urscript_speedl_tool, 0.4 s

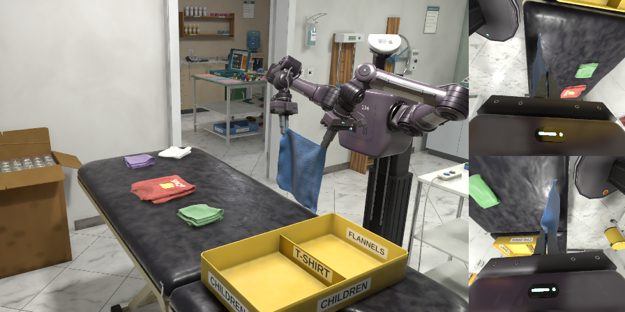R 212 436 1683, 3 93 -38, 89 15 44, 3. L 336 426 1471, -32 92 21, -81 -15 -56, 3. Base. Camera 1576, 0 31 95, 100 -2 0

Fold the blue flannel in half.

speedl(in_tool([0.000, 0.000, 0.000, 0.00, 0.00, 0.00]), a=5) # right
rq_move(255) # right
speedl(in_tool([0.000, 0.000, 0.000, 0.00, 0.00, 0.00]), a=5) # left
rq_move(255) # left
set_base([0.000, 0.000, 0.000])
